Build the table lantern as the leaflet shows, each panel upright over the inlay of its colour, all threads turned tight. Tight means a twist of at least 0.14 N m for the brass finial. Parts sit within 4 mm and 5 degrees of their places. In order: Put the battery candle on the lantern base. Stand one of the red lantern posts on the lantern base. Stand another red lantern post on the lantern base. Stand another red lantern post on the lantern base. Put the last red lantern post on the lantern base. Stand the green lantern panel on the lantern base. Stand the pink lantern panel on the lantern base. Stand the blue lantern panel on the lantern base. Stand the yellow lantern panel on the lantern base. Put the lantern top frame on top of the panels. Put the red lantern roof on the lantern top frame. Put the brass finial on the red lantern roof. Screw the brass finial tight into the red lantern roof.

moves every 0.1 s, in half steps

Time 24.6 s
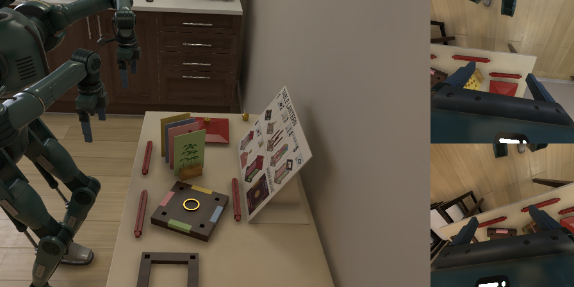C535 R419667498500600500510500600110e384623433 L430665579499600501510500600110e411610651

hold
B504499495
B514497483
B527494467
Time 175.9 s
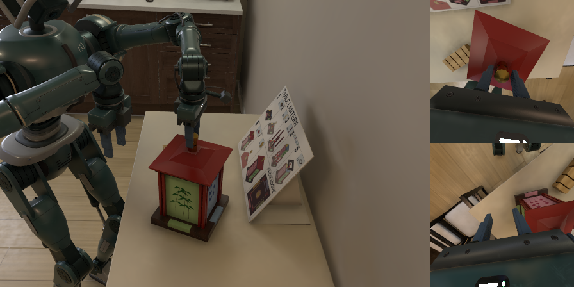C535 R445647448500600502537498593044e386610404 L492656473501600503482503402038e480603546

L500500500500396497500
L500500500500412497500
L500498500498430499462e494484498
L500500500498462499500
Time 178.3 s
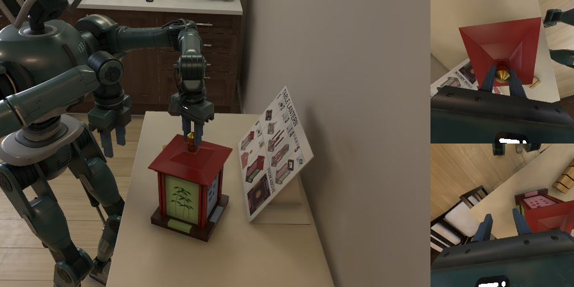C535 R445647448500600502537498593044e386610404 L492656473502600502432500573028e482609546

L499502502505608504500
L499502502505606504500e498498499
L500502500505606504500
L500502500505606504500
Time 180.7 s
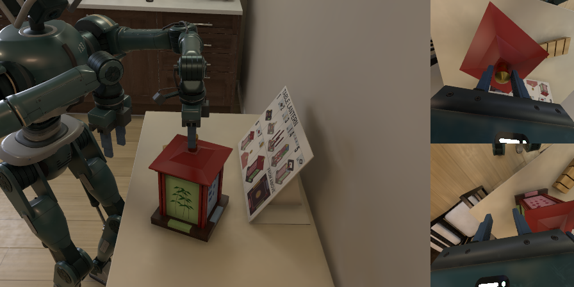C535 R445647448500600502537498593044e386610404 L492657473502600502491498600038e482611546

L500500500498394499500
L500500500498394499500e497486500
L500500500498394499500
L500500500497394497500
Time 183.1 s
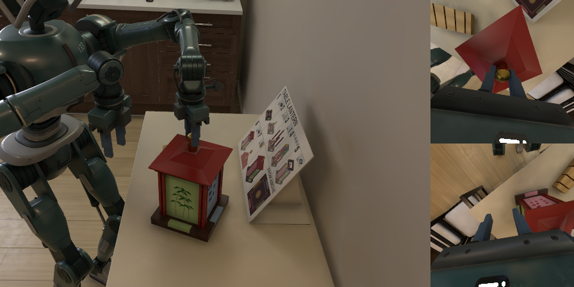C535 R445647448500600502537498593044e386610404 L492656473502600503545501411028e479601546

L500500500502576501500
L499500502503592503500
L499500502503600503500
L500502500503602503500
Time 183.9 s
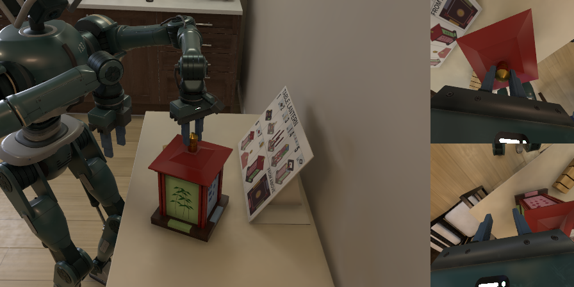C535 R445647448500600502537498593044e386610404 L492657473501600502419502441028e481606546

L500502500503602500500
L500502500503602500500
L500502500503602500500
L498502499503602500500e498500499
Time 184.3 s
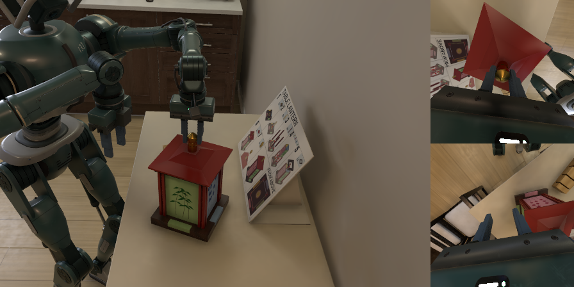C535 R445647448500600502537498593044e386610404 L492657473501600502403501522028e481608546

L498502499502602501500
L500502500503600503500
L500502500503602503500
L499502502503600503500
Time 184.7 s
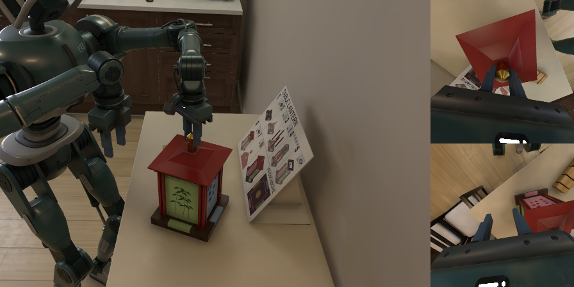C535 R445647448500600502537498593044e386610404 L492657473502600502444500583028e482609546

L499502502503584503500
L499502502503570503500
L500502500503554503500
L500502500503542503500
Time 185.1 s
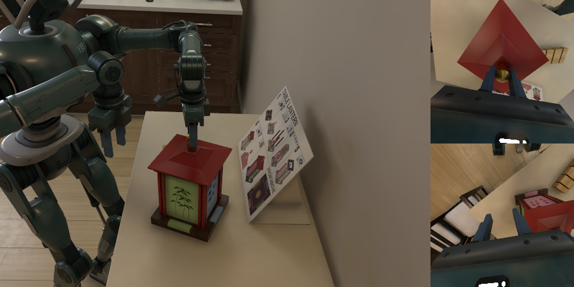C535 R445647448500600502537498593044e386610404 L492657473502600501489499599028e482610546

L497502500503538503500
L497502500504536501500
L500502500504536501500
L500502500503536500500
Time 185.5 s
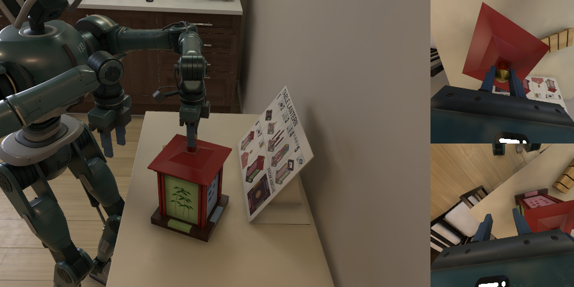C535 R445647448501600502537498593044e386610404 L492657473501600501516498599028e482611546

L499502502503538500500
L499502502504536501500
L500502500503522500500
L500502500503508500500
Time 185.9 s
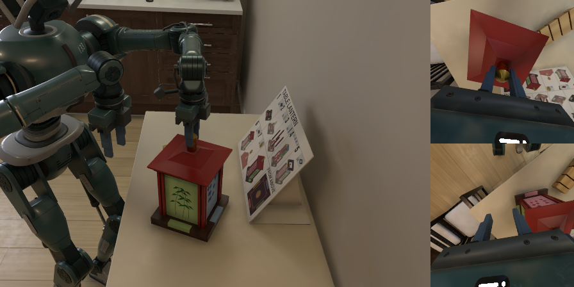C535 R445647448500600502537498593044e386610404 L492657473501600502535498594028e482611546

hold
hold
L499500502502512501500
L499500502502524501500
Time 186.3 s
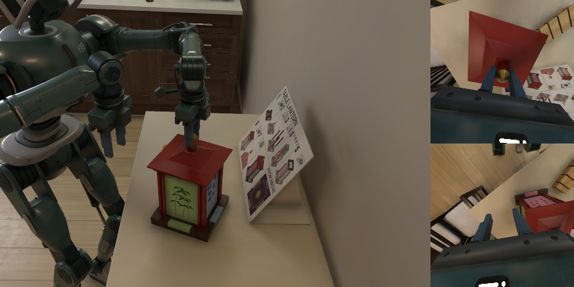C535 R445647448500600502537498593044e386610404 L492657473501600502541498591028e482611546

L500500500502518501500
L500500500
hold
hold
L500500500501514498500
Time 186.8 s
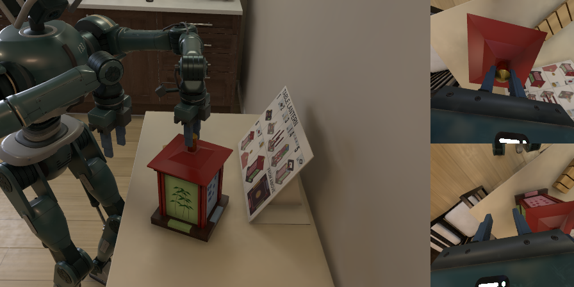C535 R445647448500600502537498593044e386610404 L492657473501600502545498589028e482611545

L500500497501522498500
L500500497500518500500
L500500500
hold
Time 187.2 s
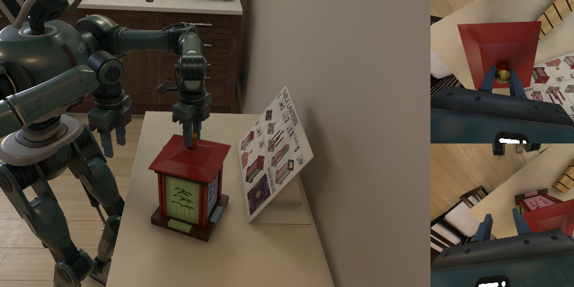C535 R445647448500600502537498593044e386610404 L492657473501600502555497583028e482612545

hold
hold
hold
L500496500
L498494499
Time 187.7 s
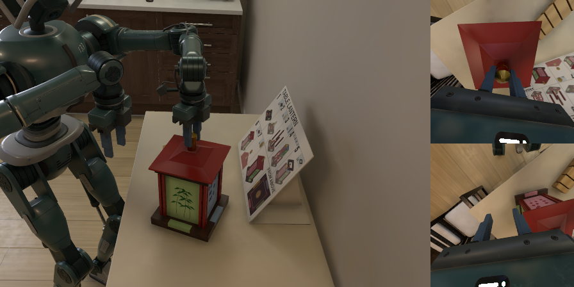C535 R445647448500600502537498593044e386610404 L492657473501600502555497583028e482612545

hold
hold
hold
L500498500500510500500
L502498501500520500500
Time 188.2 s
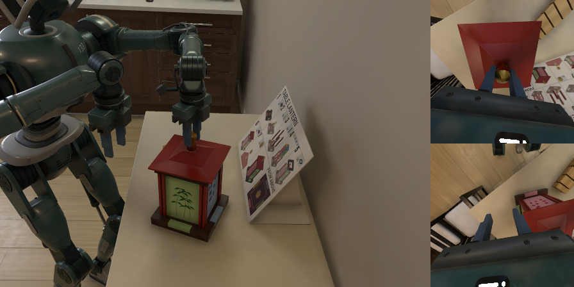C535 R445647448500600502537498593044e386610404 L492657473501600502556498583028e482612545

L502498501502526501500
L500498500500526503500
L498498499499518502500
L500500500501494498500
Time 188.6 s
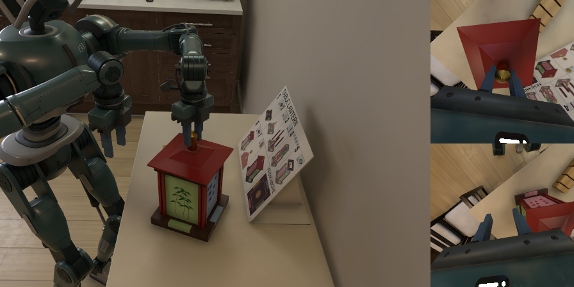C535 R445647448500600502537498593044e386610404 L492657473501600502569498572028e482612545

L499500502501488498500
hold
hold
hold
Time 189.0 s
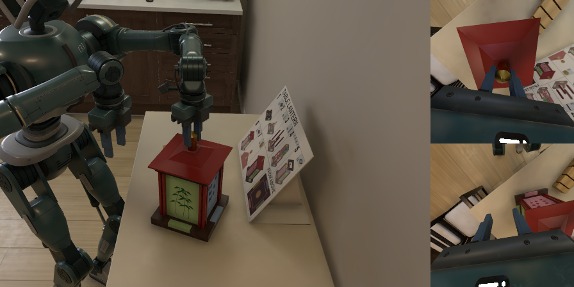C535 R445647448500600502537498593044e386610404 L492657473501600503565497576028e482612545

L500496500499516502500
L500496500499532502500
L500496500500540500500
L497498500500540500500
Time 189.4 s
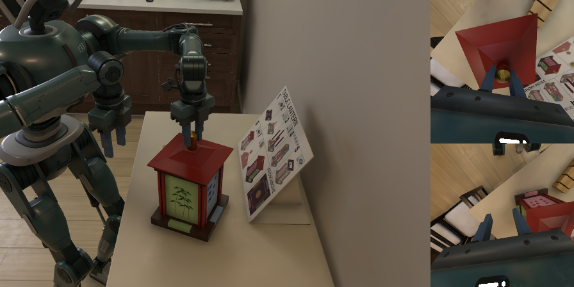C535 R445647448500600502537498593044e386610404 L492657473501600502578498563029e482612545

L499498502500526500500
L500498500502512501500
hold
L498498499500502500500
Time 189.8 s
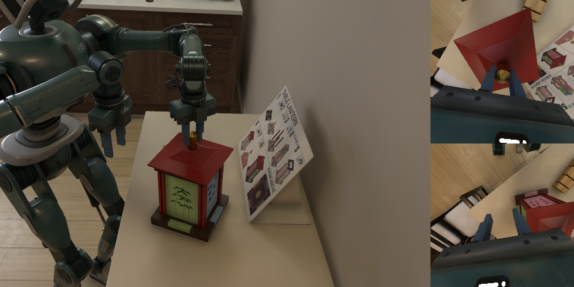C535 R445647448500600502537498593044e386610404 L492657473500600502584498554028e482612545

hold
hold
L499498502500502500518
hold
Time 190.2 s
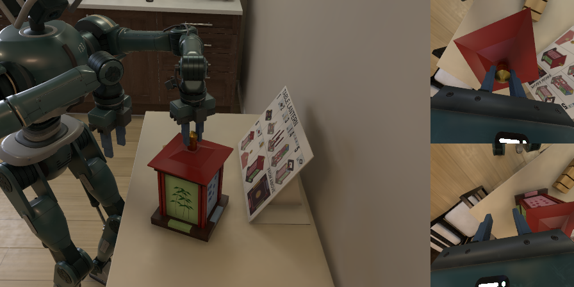C535 R445647448500600502537498593044e386610404 L492657473501600502585498553030e482612545

hold
L500500500500500500500
hold
L500490500
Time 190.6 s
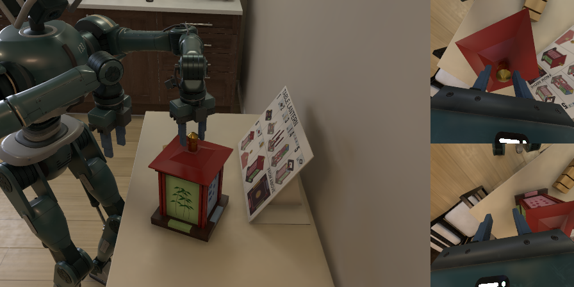C535 R445647448500600502537498593044e386610404 L492656473501600502585498553046e482612545

L500478500
L499462502
L498448506
L493444525
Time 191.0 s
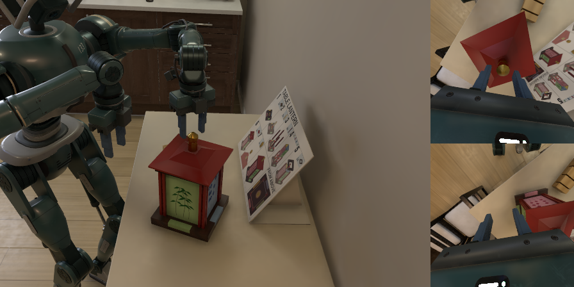C535 R445647448500600502537498593044e386610404 L492649473501600502585498553046e481608545

L485450544
L483456563e511470563
L478460575e508462576
L476462581e507470577
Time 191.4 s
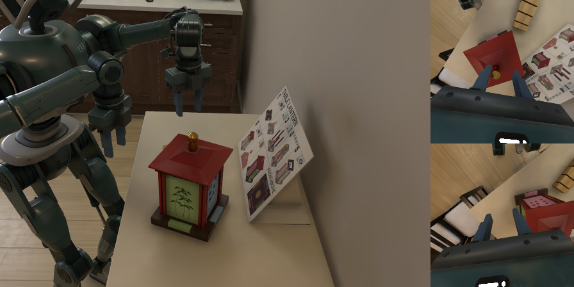C535 R445647448500600502537498593044e386610404 L488639486501600502585498553046e483602558

L477466576e501472572
L483474556e495470557
L490484535e494478536
L495492516
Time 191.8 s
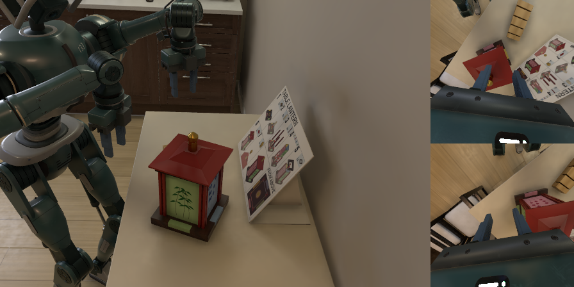C535 R445647448501600502537498593044e386610404 L484633498501600502585498553046e483596570

hold
hold
hold
hold
L500502500
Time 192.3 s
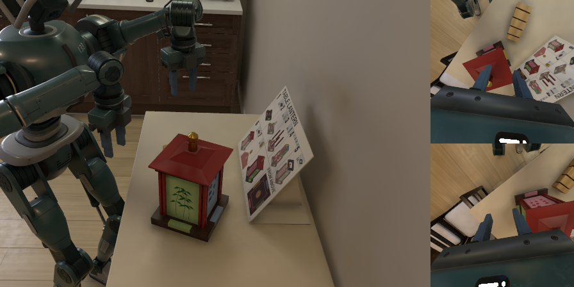C535 R445647448500600502537498593044e386610404 L484633499501600502585498553046e483596571

L500504500
hold
hold
hold
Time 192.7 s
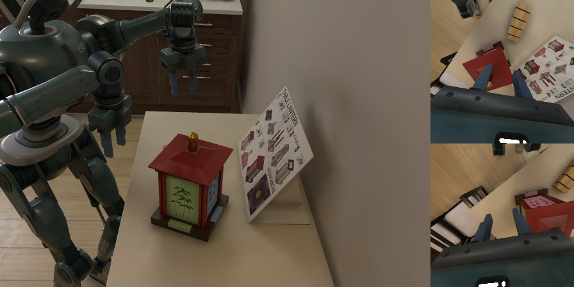C535 R445647448500600502537498593044e386610404 L484633499501600502585498553046e483596571

hold
hold
hold
hold
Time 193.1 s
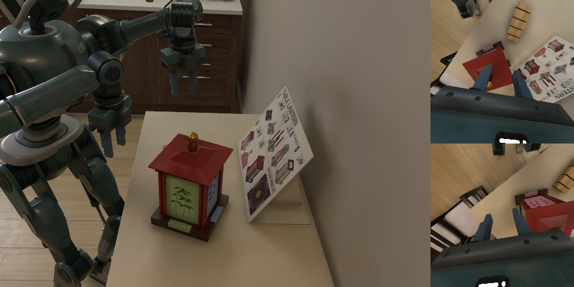C535 R445647448500600502537498593044e386610404 L484633499501600502585498553046e483596571

hold
hold
hold
hold
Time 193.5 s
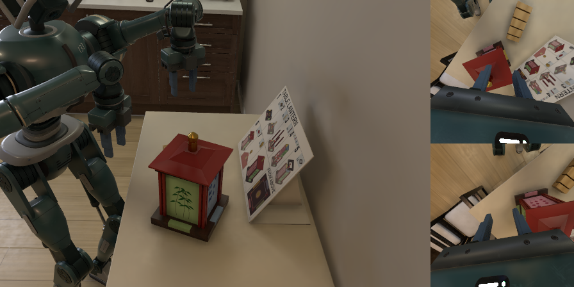C535 R445647448500600502537498593044e386610404 L484633499501600502585498553046e483596571

done
